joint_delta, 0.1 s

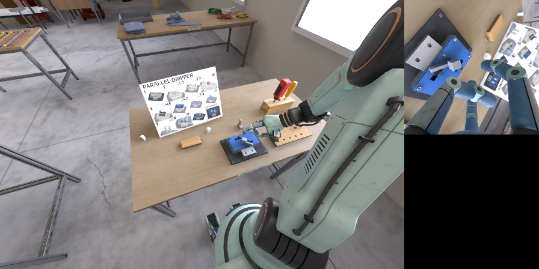R joints 49 18 124 53 65 -107, 329 -147 140, 34 60 -72, 84 15 52, 38, tips 0 28 102, 23 13 147, -23 14 146. Torso joints 278. Base. Camera 41 186 658, 55 -19 -81, -32 -95 0

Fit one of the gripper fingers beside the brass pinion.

R513505517529500359499t500500500i500500500m500499500
